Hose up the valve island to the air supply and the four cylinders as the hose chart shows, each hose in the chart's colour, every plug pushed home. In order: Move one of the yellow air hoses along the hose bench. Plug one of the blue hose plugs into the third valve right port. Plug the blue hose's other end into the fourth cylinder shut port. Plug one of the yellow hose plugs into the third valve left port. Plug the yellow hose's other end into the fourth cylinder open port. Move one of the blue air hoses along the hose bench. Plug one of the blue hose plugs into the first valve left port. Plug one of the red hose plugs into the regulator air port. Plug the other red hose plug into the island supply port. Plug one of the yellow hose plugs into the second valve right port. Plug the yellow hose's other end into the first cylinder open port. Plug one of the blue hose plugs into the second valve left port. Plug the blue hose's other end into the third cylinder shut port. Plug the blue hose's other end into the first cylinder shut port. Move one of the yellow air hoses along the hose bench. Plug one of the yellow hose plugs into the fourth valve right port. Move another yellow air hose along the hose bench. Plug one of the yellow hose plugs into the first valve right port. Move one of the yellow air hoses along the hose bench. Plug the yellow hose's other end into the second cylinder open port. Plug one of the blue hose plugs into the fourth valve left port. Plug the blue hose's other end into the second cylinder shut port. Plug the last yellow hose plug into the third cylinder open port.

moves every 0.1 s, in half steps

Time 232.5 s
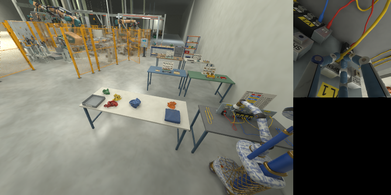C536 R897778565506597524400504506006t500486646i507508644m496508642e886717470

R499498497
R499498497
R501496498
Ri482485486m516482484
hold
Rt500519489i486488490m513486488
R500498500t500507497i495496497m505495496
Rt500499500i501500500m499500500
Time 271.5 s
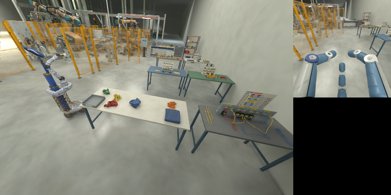C536 R047663873531517594580549465035t500474646i522513647m478513647e000696755

R501500503 B521500486
B523499485
B525499485
B527500483
B529500482
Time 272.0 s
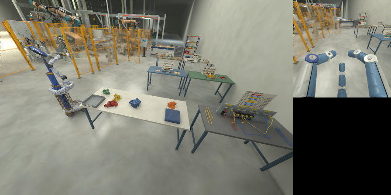C536 R058663883536517592578549460035t500474646i522513647m478513647e000696768

B529499482
B531499480
B533500479
B535500478
B536499477
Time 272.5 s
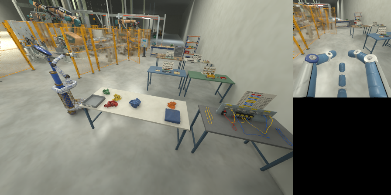C536 R072663896543517589574549455035t500474646i522513647m478513647e004696786

B537499477
B538499476
B540499475
B542499474
B542499473
